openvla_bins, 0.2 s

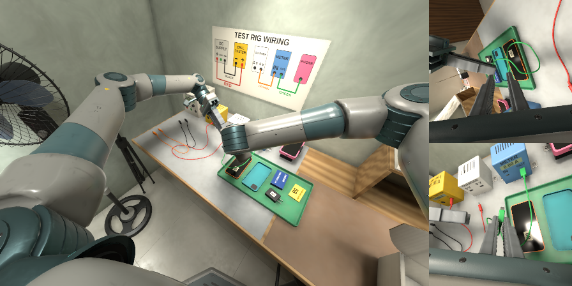R 90 15 666, 13 9 99, 50 85 -15, 11. L 45 -49 697, 51 86 -6, -29 24 93, 26. Base. Head 23 44. Camera 1446, 0 -72 -69

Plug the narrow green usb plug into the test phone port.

159 130 120 114 133 110 1 91 118 138 154 139 140 51 128 128 128 128 128
